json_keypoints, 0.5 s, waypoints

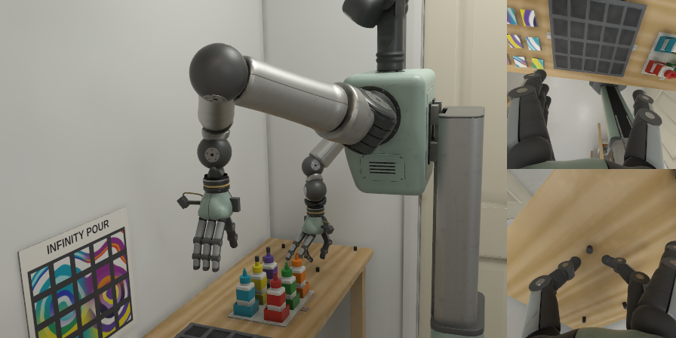R 358 -398 877, 0 0 -100, 60 80 0, 31, tips 0 -26 145, 23 102 129, 0 24 146, -23 102 129. L 392 274 1125, 0 0 -100, 0 -100 0, 126, tips 0 76 145, 23 -74 147, 0 -74 147, -23 -74 147. Base. Camera -159 1394 1575, 37 -91 -20, -93 -37 -4
{"right": {"points": [357.9, -398.5, 996.5, 342.5, -418.6, 876.5, 373.2, -377.3, 876.6], "thumb": [0.0, -25.7, 144.9], "index": [23.0, 102.3, 129.4], "middle": [0.0, 23.5, 146.3], "ring": [-23.0, 102.4, 129.0]}, "left": {"points": [392.4, 273.6, 1245.3, 392.2, 200.7, 1125.2, 392.1, 346.8, 1125.4], "thumb": [0.0, 75.7, 144.9], "index": [23.0, -74.1, 146.5], "middle": [0.0, -74.1, 146.5], "ring": [-23.0, -74.1, 146.5]}, "base": [0.0, 0.0, 0.000]}

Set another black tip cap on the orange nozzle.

{"right": {"points": [357.1, -398.3, 970.1, 344.9, -414.0, 850.1, 369.0, -381.5, 850.2], "thumb": [0.0, -19.0, 144.9], "index": [23.0, 102.2, 129.5], "middle": [0.0, 17.7, 146.3], "ring": [-23.0, 103.1, 128.9]}, "left": {"points": [392.2, 273.7, 1245.4, 392.0, 200.7, 1125.4, 391.9, 346.8, 1125.4]}, "base": [0.2, 0.1, 0.000]}
